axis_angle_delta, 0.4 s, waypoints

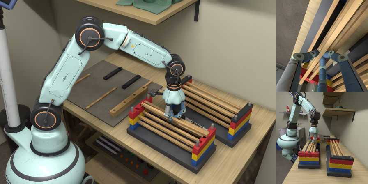R 353 -343 157, -7 -7 -99, 100 3 -8, 9, tips 0 -17 147, 8 7 145, -7 7 145. Base. Camera -426 -884 1033, 57 55 -61, 67 -74 -4

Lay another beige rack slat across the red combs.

position: -0.5 0.7 -0.7; rotation: 1.00 0.02 0.01 3.3; gripper: 0.0; thumb: 0.0 0.6 -0.3; index: -0.2 -0.3 -0.1; middle: 0.3 -0.4 -0.2
base: 0.0 0.0 0.0
